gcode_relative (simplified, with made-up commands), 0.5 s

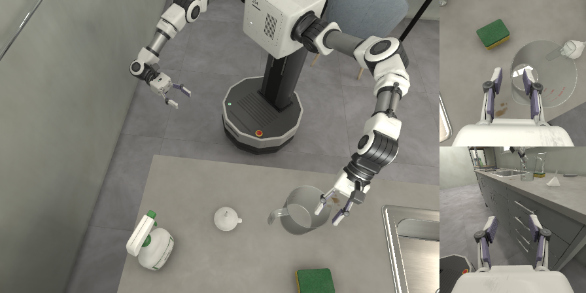R 663 120 333, -24 97 -8, 97 24 0, 60. L 605 759 421, 62 18 -77, 35 -94 6, 40. Camera 959 728 1159, -30 -38 -88, -79 62 0

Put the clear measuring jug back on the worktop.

T1 G91 G1 X-0.3 Y-0.2 Z0.2
T2 G91 G1 X-37.8 Y-11.0 Z47.3 A0.0 B0.0 C0.0 S60.0
